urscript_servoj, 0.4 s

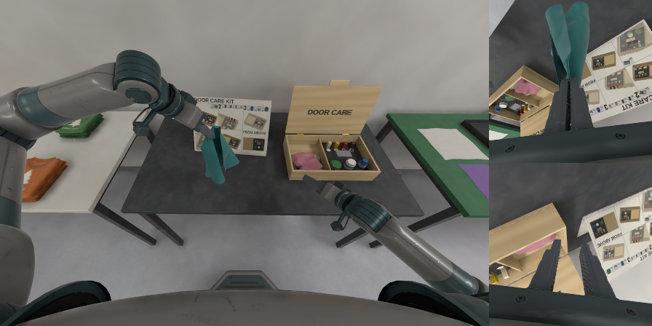R joints -10 50 -19 135 14 -48 76, 512 -266 166, 78 29 -55, 10 82 57, 30. L joints 81 44 -70 132 72 -85 50, 548 117 388, 39 -29 -87, 58 81 -1, 3. Torso joints 852. Base. Head 0 52. Camera 129 0 770, 61 0 -79, 0 -100 0
servoj([-0.1751, 0.8684, -0.3354, 2.3544, 0.2433, -0.8394, 1.3246]) # right
rq_move(194) # right
servoj([1.4218, 0.7720, -1.2250, 2.3087, 1.2591, -1.4878, 0.8728]) # left
rq_move(250) # left
set_torso([0.852])
set_base([0.000, 0.000, 0.0000])
set_head([0.0001, 0.9059])

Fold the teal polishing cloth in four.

servoj([-0.1971, 0.8408, -0.3933, 2.3443, 0.1337, -0.7304, 1.2232]) # right
servoj([1.4498, 0.7083, -1.2576, 2.2801, 1.2315, -1.5583, 1.0418]) # left
rq_move(248) # left
set_base([0.000, 0.000, -0.0001])
